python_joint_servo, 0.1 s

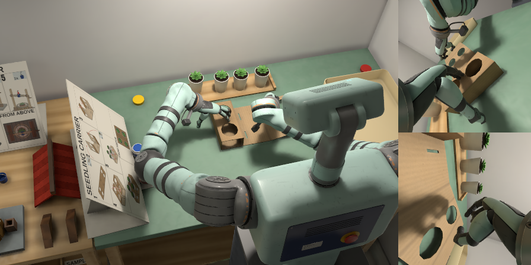R joints 41 9 -40 89 20 -131 70, 520 -135 75, 2 -70 -71, 100 1 2, 16, tips 13 20 91, 14 60 92, 5 38 55. L joints 52 36 -42 72 117 -81 -42, 523 109 56, 1 -11 -99, 2 99 -11, 81, tips 13 13 101, 18 -92 103, 4 -93 104. Torso joints 269. Base. Camera -426 414 1363, 57 -15 -81, -24 -97 1
right.servo_j([0.716, 0.157, -0.703, 1.547, 0.357, -2.288, 1.214])
right.gripper.move(0.016)
right.move_thumb(0.013, 0.020, 0.091)
right.move_index(0.014, 0.060, 0.092)
right.move_middle(0.005, 0.038, 0.055)
left.servo_j([0.903, 0.633, -0.732, 1.261, 2.046, -1.411, -0.735])
left.gripper.move(0.081)
left.move_thumb(0.013, 0.013, 0.101)
left.move_index(0.018, -0.092, 0.103)
left.move_middle(0.004, -0.093, 0.104)
torso.move(0.269)
base.move(0.000, 0.000, 0.000)

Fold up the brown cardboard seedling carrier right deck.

right.servo_j([0.700, 0.226, -0.703, 1.634, 0.415, -2.222, 1.142])
right.gripper.move(0.023)
right.move_thumb(0.013, 0.014, 0.092)
right.move_index(0.013, 0.064, 0.092)
right.move_middle(0.005, 0.038, 0.060)
left.servo_j([0.910, 0.627, -0.748, 1.252, 2.030, -1.416, -0.724])
left.gripper.move(0.078)
left.move_thumb(0.013, 0.014, 0.101)
left.move_middle(0.004, -0.085, 0.106)
